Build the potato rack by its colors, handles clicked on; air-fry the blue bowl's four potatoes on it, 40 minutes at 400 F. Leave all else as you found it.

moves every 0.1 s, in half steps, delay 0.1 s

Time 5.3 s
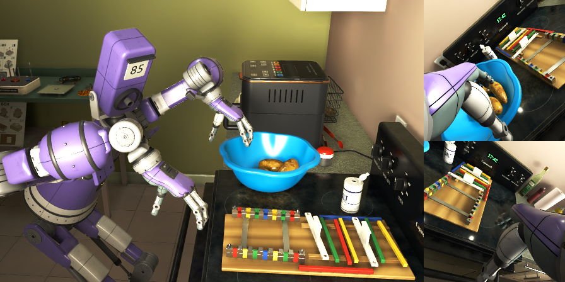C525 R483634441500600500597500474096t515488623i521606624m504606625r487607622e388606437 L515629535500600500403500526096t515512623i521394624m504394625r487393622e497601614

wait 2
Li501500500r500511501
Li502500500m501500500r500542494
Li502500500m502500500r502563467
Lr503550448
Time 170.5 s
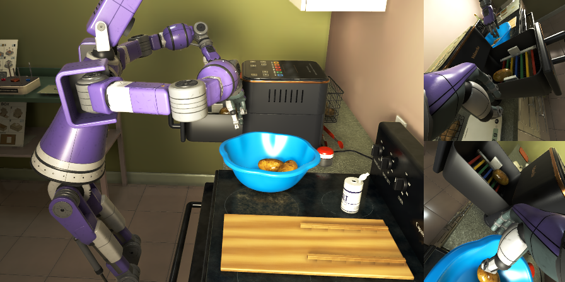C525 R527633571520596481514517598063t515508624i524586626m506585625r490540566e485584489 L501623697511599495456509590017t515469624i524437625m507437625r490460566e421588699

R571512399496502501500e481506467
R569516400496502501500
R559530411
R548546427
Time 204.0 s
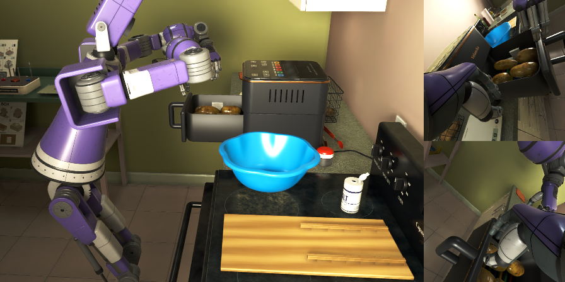C525 R469626649522598500507499600036t515521624i524572625m506571625r490540566e489573557 L501623697511599495457509590017t515469624i524437625m507437625r490460566e421589699

R451526489t500505500i500497500m500498500r500500499
R473536494t500498501i500501501m500502501r500500501e500528515
R489542496e506552508
R496544499t500498500i500502500e507564504
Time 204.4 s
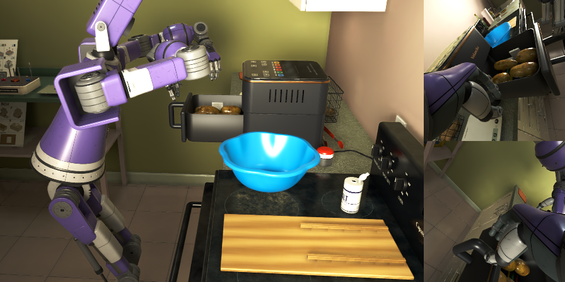C525 R462632647526597499507500600034t515522624i524571626m506571625r490540566e488577560 L501623697511599495456509590017t515469624i524437625m507437625r490460566e421588699

R500538500e505560504
R500534500e504544501
R500522500e502522501
Re500506500
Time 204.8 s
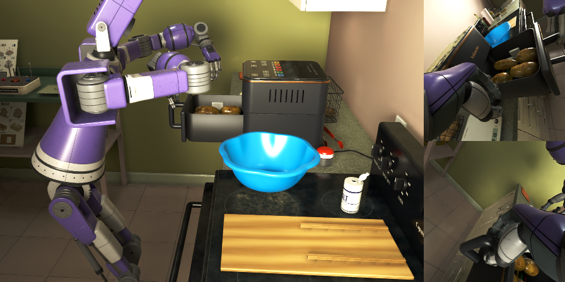C525 R462639647526597498507500600036t515522624i524572625m506572625r490540566e489586560 L501623697512599495456509590017t515469624i524437625m507437625r490460566e421589699

hold
Rt500503500i500498500m500497500
Rt500505500i500496500m500495500
Ri500496500m500495500
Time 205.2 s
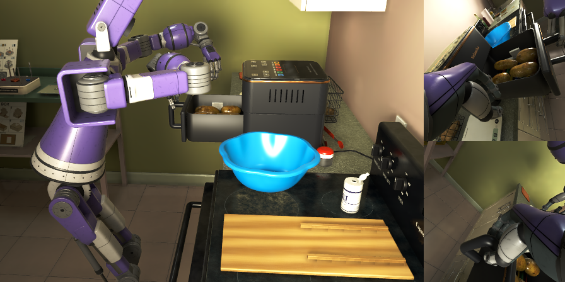C525 R462639647526597498507500600031t515524624i524570625m506569625r490540566e489587560 L501623697511599495456509590017t515469624i524437625m507437625r490460566e421589699

Rt500504500i500496500m500495500
Rt500504500i500496500m500495500
Ri500496500m500494500
Rt499504500i500496500m500494500
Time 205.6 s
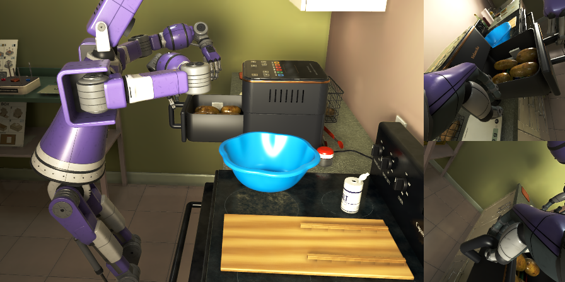C525 R462639647526597498507500600021t516528624i524565625m506564626r490540566e489587560 L501623697511599495456509590017t515469624i524437625m507437625r490460566e421589699

Rt499499500i500496500m500499499
Ri500496500
Rt500502500i500501500m500497499
Rt501513497i499496499m499492498r500500498
Rt502523493i498491497m499487496r500500497
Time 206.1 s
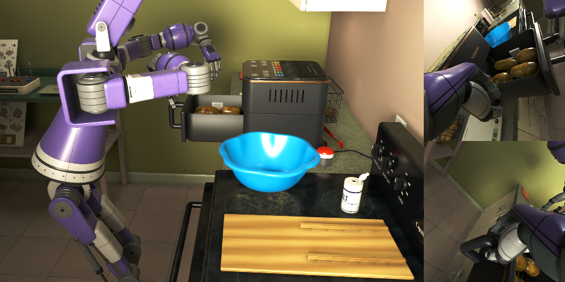C525 R462639647526597498507500600018t515530624i523562625m506562626r490540565e489587560 L501623697511599495456509590017t515469624i524437625m507437625r490460566e421589699

Rt503528489i498486495m499484493r500500497
Rr500500497
Rt503527489m499484492r500500497
R500498500r500500497
Rr500500497
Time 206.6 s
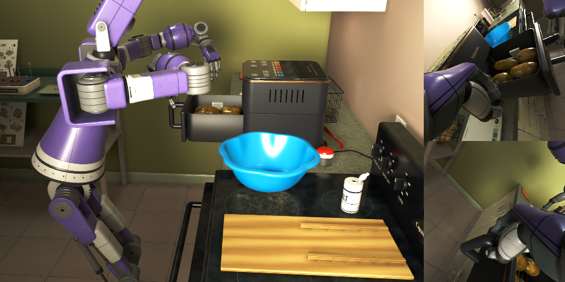C525 R462639647526597499507500600015t515531624i523561625m507562626r490541561e489587560 L501623697511599495457509590017t515469624i524437625m507437625r490460566e421589699

hold
Rr500501497
R500496500
hold
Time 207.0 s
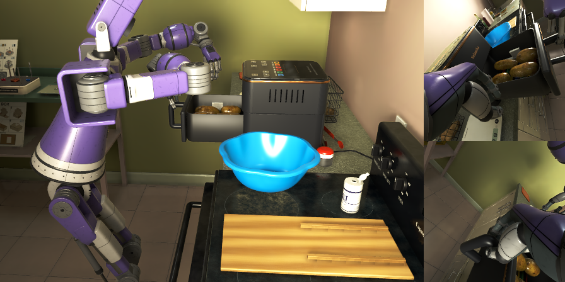C525 R462639647526597498507500600016t515531624i523561625m506562626r490541557e489587560 L501623697511599495456509590017t515469624i524437625m507437625r490460566e421589699

Rt502527490r500501499
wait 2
R517496499
R534496498
R562496496
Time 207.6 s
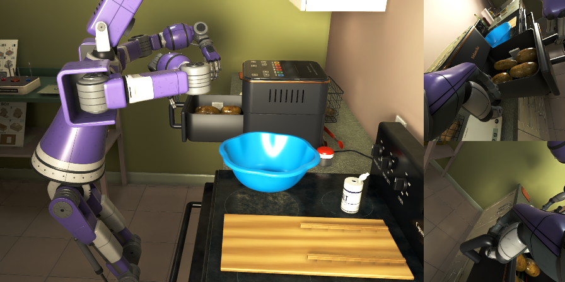C525 R465639647526597498506500600016t516531624i523561625m507562626r490542556e490587559 L501623697512599495456509590017t515469624i524437625m507437625r490460566e421589699

R577496495
R588496494
R588496494e511496466
R588496494e509494471
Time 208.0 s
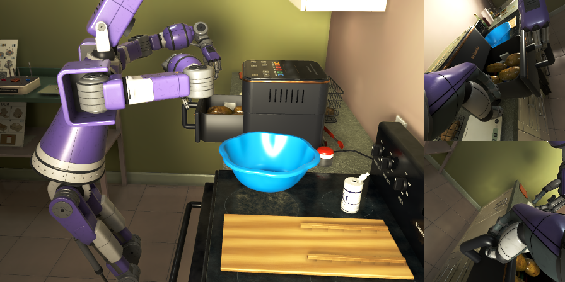C525 R480639646525597498506500600016t516531624i524561625m507562626r490542556e492587552 L501623697511599495456509590017t515469624i524437625m507437625r490460566e421588699

R588496494
R588496494t500527489i498488496m499484492r500501499
R588496494
R588496494
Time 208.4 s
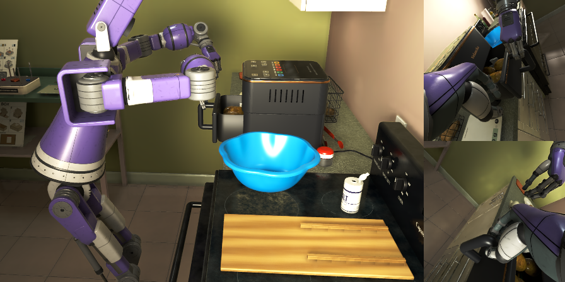C525 R497639645525597498506500600016t516531624i523561625m507562626r490543556e494588548 L501623697511599495456509590017t515469624i524437625m507437625r490460566e421589699

R585496495
R577496495
R566496495501500498500e500496500
R545496497e499494502
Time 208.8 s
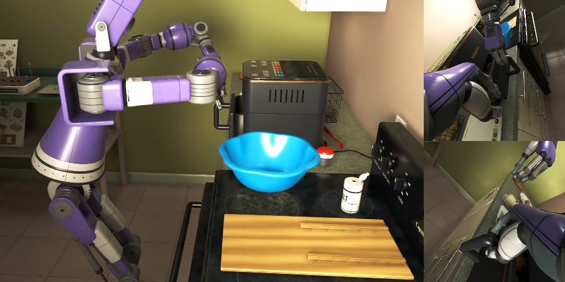C525 R514639644526597499506500600016t516531624i523561625m507562626r490543556e494589547 L501623697511599495456509590017t515469624i524437625m507437625r490460566e421588699

R528494498
R517494499
R517496499
R517496499
